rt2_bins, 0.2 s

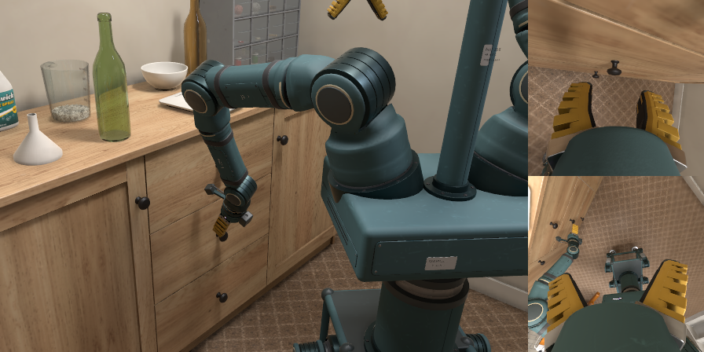R 554 42 750, 0 0 -100, 0 -100 0, 87. L 558 356 168, 55 11 -82, 62 -71 32, 59. Camera -774 430 957, 89 -11 -43, -11 -99 4

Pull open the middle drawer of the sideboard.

0 128 128 128 128 128 128 1 135 129 110 135 119 141 86
